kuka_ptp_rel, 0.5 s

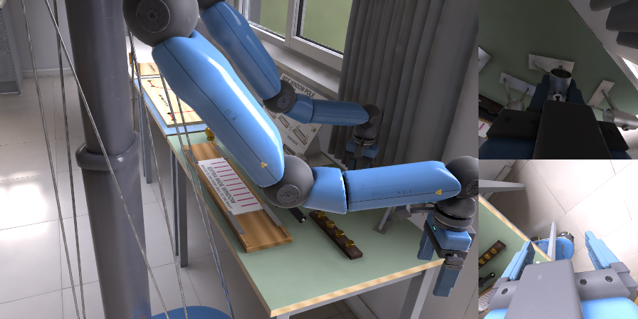R joints -2 31 71 0 -102 2, 618 -192 204, 0 0 -100, 0 -100 0, 94. L joints 19 30 52 0 -83 40, 577 389 92, 0 -1 -100, 86 -51 1, 33. Torso joints 763. Base. Camera 255 -866 781, -6 88 -46, 100 9 4

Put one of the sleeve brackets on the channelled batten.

R: PTP_REL {A1 -0.01, A2 -0.12, A3 0.27, A4 0.00, A5 -0.11, A6 0.01}
L: PTP_REL {A1 2.23, A2 -3.77, A3 16.40, A4 -0.98, A5 -10.40, A6 -2.21}
L: GRIP(22.9)
